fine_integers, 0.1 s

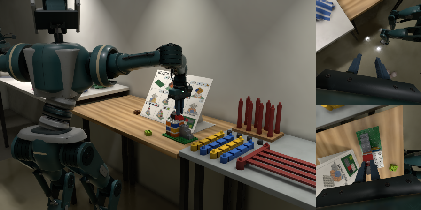R 250 -498 127, 0 0 -100, -84 54 0, 12. L 285 501 322, 9 -33 -94, -97 -24 -1, 40. Base. Camera -1185 -809 584, 92 27 -28, 28 -96 -1
25048,-49759,12682,15126,-27488,-25,1239,28474,50105,32184,22873,-17868,4097,4039,0,0,0

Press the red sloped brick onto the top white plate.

25047,-49761,12482,15142,-27497,-40,1239,28472,50106,32177,22874,-17868,4097,4039,-5,4,-1
